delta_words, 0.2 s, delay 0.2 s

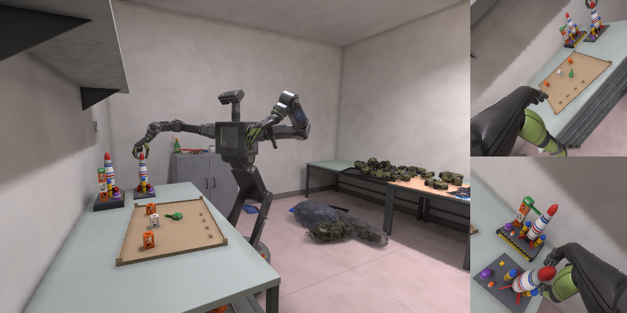R -621 215 1408, 0 100 1, -84 0 -55, 36, tips 15 21 125, 24 72 125, 6 72 126, -10 41 62, -22 40 57. L 116 95 913, -1 100 0, 99 1 16, 96, tips 15 12 123, 21 -106 124, 4 -106 125, -13 -107 122, -28 -104 102. Base. Camera 459, 0 15 99, 100 0 0

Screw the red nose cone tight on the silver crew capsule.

R left 1 near 1 ccw 39 open 1t500500500i500500500r500500503l501500502 L right 0 B500500500
